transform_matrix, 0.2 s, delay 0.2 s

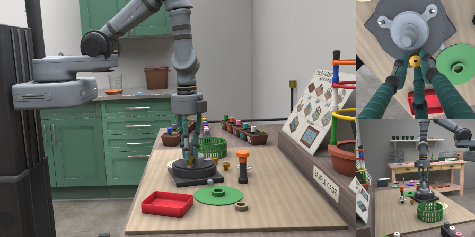R 495 -60 108, 0 0 -100, 96 26 0, 24. Base. Camera 514 -1223 439, -4 98 -18, 100 4 -4
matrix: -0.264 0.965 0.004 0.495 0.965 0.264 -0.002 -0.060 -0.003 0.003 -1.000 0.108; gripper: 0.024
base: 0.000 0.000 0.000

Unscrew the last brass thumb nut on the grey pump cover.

matrix: -0.620 0.784 0.004 0.495 0.784 0.620 0.001 -0.060 -0.002 0.003 -1.000 0.107; gripper: 0.019
